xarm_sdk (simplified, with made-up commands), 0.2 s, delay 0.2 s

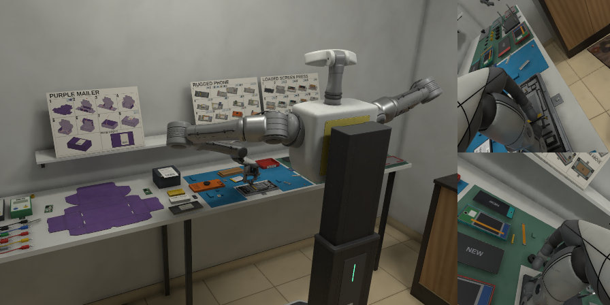R 457 -458 155, 0 0 -100, 97 -24 0, 10, tips 17 32 122, 18 69 124, 7 47 80, -10 44 71. L 452 115 64, -1 0 -100, -9 100 0, 0, tips 18 -39 122, 19 -63 124, 7 -48 70, -11 -45 62. Base. Camera -1085 1025 896, 83 -43 -35, -45 -89 2
right.set_servo_cartesian([456.6, -458.1, 154.9, -179.9, 0.1, 76.0])
right.set_gripper_position(83)
right.move_thumb(16.6, 31.8, 122.1)
right.move_index(18.3, 69.4, 123.8)
right.move_middle(6.7, 46.7, 80.4)
right.move_ring(-10.4, 43.7, 71.4)
left.set_servo_cartesian([452.0, 114.6, 63.6, 179.9, -0.4, -174.9])
left.set_gripper_position(0)
left.move_thumb(17.8, -39.2, 122.2)
left.move_index(18.9, -62.9, 123.9)
left.move_middle(7.2, -47.8, 70.5)
left.move_ring(-11.1, -45.2, 62.3)
base.move(0.0, 0.0, 0.0)

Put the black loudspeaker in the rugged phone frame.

right.set_servo_cartesian([456.9, -458.9, 154.4, -179.9, 0.0, 76.0])
right.set_gripper_position(82)
right.move_thumb(16.5, 32.0, 122.1)
right.move_index(18.3, 69.5, 123.9)
right.move_middle(6.2, 47.0, 80.5)
right.move_ring(-11.1, 43.2, 71.9)
left.set_servo_cartesian([464.4, 6.9, 66.7, 180.0, 0.1, -173.5])
left.move_thumb(18.7, -43.8, 120.8)
left.move_index(19.7, -58.1, 121.6)
left.move_middle(7.2, -47.8, 70.4)
left.move_ring(-11.0, -44.9, 63.1)
